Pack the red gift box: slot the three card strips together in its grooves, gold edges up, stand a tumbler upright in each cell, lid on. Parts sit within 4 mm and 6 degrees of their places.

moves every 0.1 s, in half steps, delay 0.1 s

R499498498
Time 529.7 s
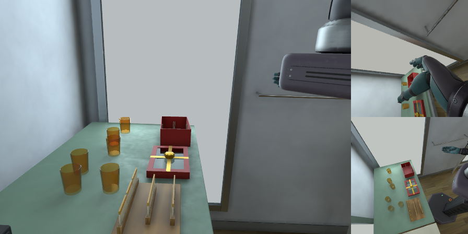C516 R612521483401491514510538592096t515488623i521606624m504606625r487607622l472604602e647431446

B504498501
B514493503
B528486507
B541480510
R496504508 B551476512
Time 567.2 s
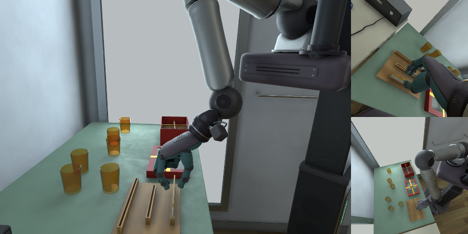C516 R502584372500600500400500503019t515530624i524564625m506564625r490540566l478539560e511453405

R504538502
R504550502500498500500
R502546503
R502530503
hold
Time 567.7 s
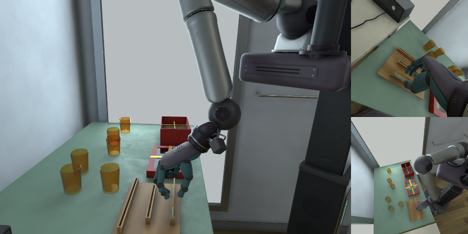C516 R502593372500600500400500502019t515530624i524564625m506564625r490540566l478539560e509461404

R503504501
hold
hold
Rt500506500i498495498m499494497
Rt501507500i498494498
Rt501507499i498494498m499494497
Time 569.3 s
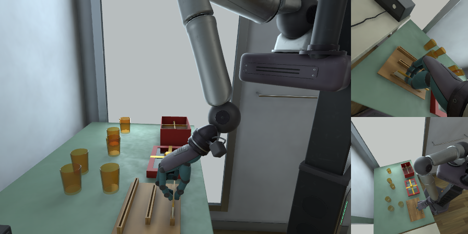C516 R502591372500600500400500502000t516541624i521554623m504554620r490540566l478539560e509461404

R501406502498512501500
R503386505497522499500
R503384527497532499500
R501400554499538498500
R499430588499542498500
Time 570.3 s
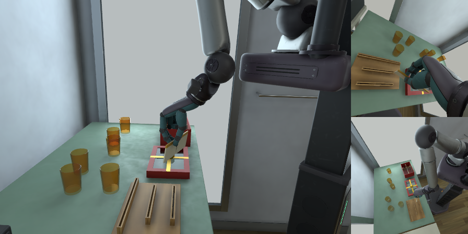C516 R501566402501600497412502547000t516540624i521554623m504553620r490540566l478539560e517433425

R497498639499538498500e512488587
R497500639499538498500e518486581
R497500639499538498500
R497498639499540498500
R496498637498540501500
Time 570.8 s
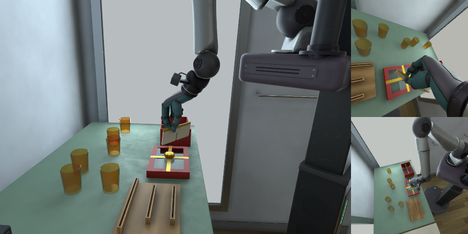C516 R500566432501600495429504570000t516540624i521554623m504553620r490540566l478539560e520430443

R496498637498538501500
R497498639498538501500
R497498639499538498500
R497498639499540498500
R499498638499538498500
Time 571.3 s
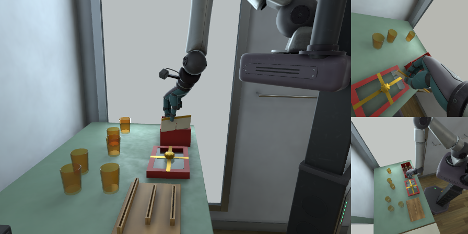C516 R498566461500600493452506588000t516540624i521554623m504553620r490540566l478539560e527427456

R499500638497538499500
R498502636497538499500
R497512634497540499500
R498520629500538500500e502530544
R499524607500532500500
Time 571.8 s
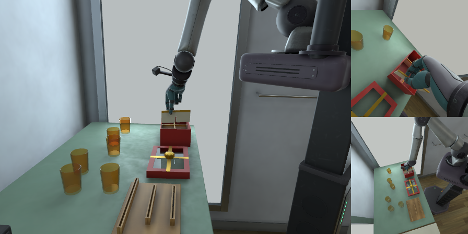C516 R497568490498600492479508597000t516540624i521554623m504553620r490540566l478539560e530429465

R499522581500524500500
R501514547500514500500
hold
hold
hold
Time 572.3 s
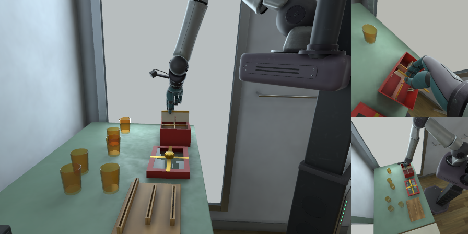C516 R497571501497600492490508599000t516540624i521554623m504553620r490540566l478539560e529433470

hold
hold
hold
R503498498
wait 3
R504498502489498502500
R506500506482496502500
R505504508480496503500
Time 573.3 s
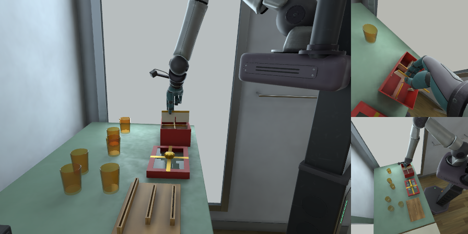C516 R497571501497599486488514598000t516540624i521554623m504553620r490540566l478539560e531433471

R503510505485496502500
R501516502
R503522501
R504528500
R504534500
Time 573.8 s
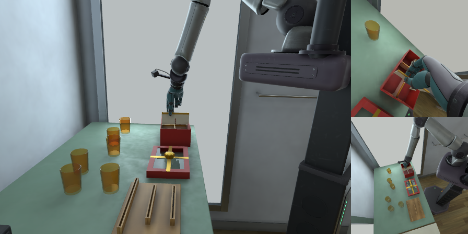C516 R497575501496598481487519597000t516540624i521554623m504553620r490540566l478539560e531435475

R503534501
R502532499
R502530499
R503530498
R503536501
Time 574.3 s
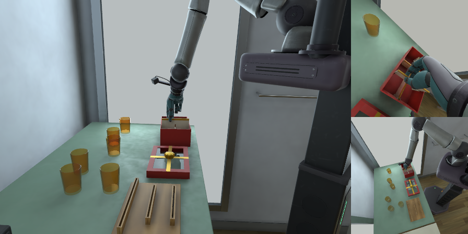C516 R497582501496598481487519597000t516540624i521554623m504553620r490540566l478539560e529442477

R503542501
R503548501
R502548499
R502540499
R502530499
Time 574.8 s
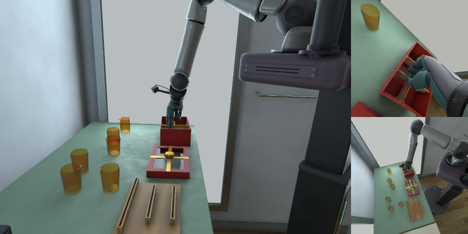C516 R497592501497598481487519597000t516540624i521554623m504553620r490540566l478539560e527451480

R504518500
R504508500
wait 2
Rt500505499i500497499m500498499
Rt501500500i500499500m500499500
Rt500498500i500502500m500502500
Rt500496499i500504500m500504500
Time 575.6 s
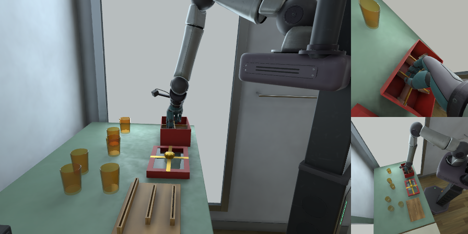C516 R497594501496598481487519597001t516539625i521555623m504553620r490540566l478539560e527453480

Rt499491500i500508501m500508502
Rt499491500i501509502m501509504
Rt499494500i502504502m502505504
R503496501m502502502
R503478501i501500500m501501501
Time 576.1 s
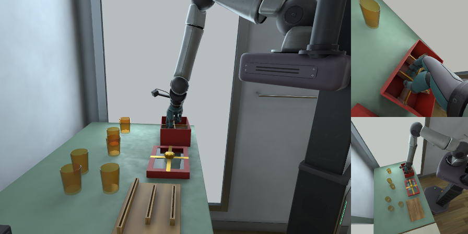C516 R497594501496598481487519597019t515530624i523563625m506563624r490540566l478539560e527453480

R503458501
R502442499i500501500
R503436498
R502432499500496500500
R495430503503492501500
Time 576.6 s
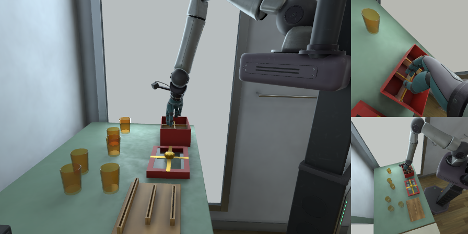C516 R497583501496598481487518597020t515529624i523564625m506563625r490540566l478539560e529443477

R463444516506482501500
R424462533508472502500
R390482547510464501500
R375492552513462501500
R371496555513462501500
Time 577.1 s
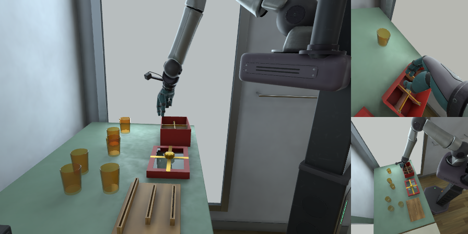C516 R478576509499599487465512593020t515529624i523564625m506563625r490540566l478539560e526441472

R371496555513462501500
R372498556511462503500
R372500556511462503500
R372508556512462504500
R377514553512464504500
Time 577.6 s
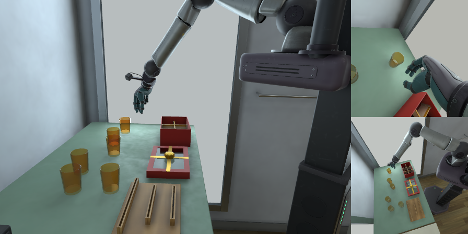C516 R450576521501600495440504580020t515529624i523564625m506564625r490540566l478539560e526457481

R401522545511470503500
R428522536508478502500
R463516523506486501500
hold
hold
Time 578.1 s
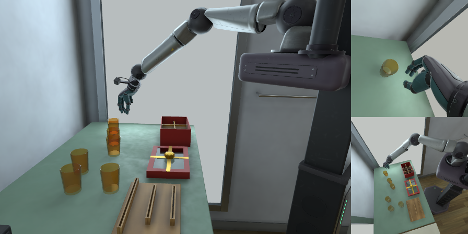C516 R438580527501600500430501572020t515529624i523564625m506564625r490540566l478539560e527475486

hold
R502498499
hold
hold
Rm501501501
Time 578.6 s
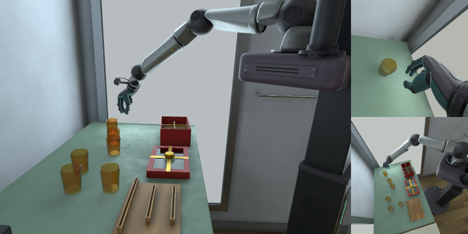C516 R437580527500600500430500571020t515529624i523565625m506564625r490540566l478539560e527475486

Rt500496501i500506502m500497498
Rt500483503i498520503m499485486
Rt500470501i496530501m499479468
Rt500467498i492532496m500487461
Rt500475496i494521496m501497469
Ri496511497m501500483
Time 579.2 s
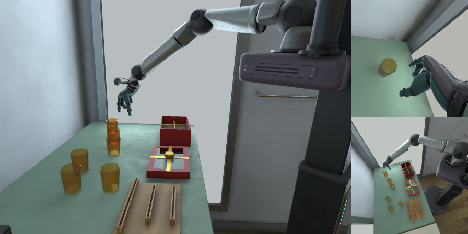C516 R437580527500600500430500571065t515494624i516602625m506544582r490540566l478539560e527475486

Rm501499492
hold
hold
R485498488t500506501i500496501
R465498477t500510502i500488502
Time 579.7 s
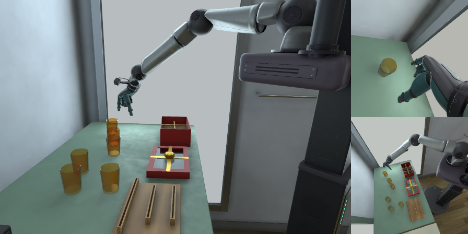C516 R437580527500600500430500572069t515490623i515605624m507543575r490540566l478539560e526476485

R444498467t500509501i500491501
R436498465t500507500i500494500
R444496467501502502500t500502500
R458496474t500507501i500492501m500500498r500500499l501500499
R479496485t500501500i500499500m499500500r500501500
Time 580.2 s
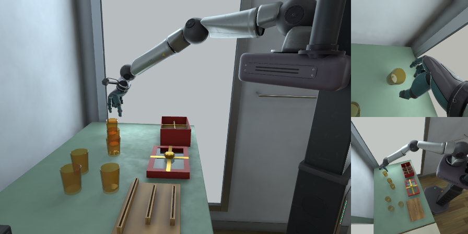C516 R425580520500600500431500572052t515500625i515592625m507543574r490540566l479539560e521486478

Rr500501500
Rm500500501r500500501
hold
hold
R503516498t500504501i500496501r500500499
R502532499498498501500t500509501i500491501m500500498r500500497l500501499
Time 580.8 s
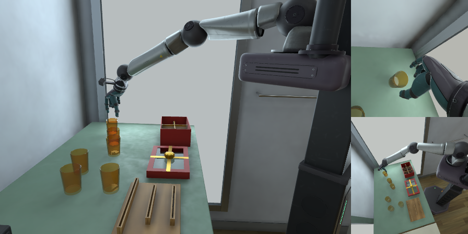C516 R423580520500600500431500572051t515501624i515592625m506543574r490540566l479539559e520487476

R503544498t500503500i500497500m500501500r500500499l500500501
R503540501t500505500i500496500m500500499r500500499l500500499
R503526498500500500500t500497499i500504499m500500501r500500501l500500501
R503512498r500500501
hold
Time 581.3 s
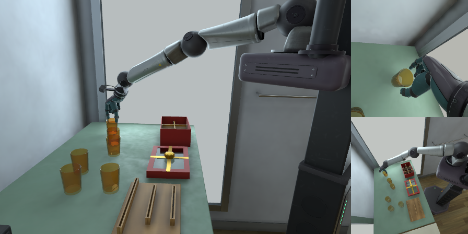C516 R423588519500600500430500572046t515505624i515589625m506543574r490540565l479539559e520498473

Rt500498500i500501500
R504498500
hold
hold
Rt500506500i500493500
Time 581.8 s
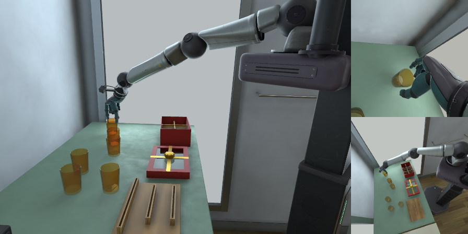C516 R423588519500600500430500572049t515503624i515590625m506543574r490540566l479539560e519498472

Rt500512500i500487500
Rt500512500i500487500
Rt500510500i500495500
Rt500501500
Rt501505500i501492500m500500498r500500499l500500499
Rt501511499i501486499m500500497r500500497l500500497
Rt500513498i501485498m500500497l501500497
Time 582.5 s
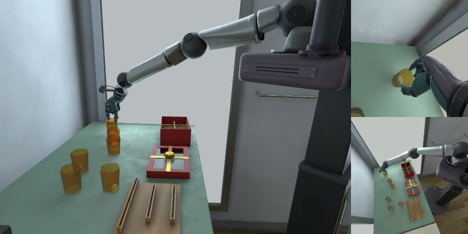C516 R423588520500600500430500572034t515512625i515579626m506544572r490540565l479539558e519498472

Rt500516498i501485498m500500497r500500497
Ri501485498m500500497r500500497l501501498
Rm500500497l500500498
Rm500500497r500500497l500500498
Ri502485498m500500497l500500498
